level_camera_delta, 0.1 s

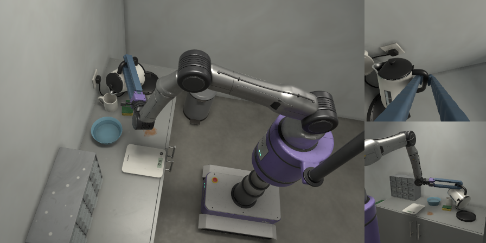R -142 1266 1122, -28 10 95, 30 -93 19, 22. Camera 1549, 11 85 52, 99 -13 0

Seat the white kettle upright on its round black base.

R496498494504499497478
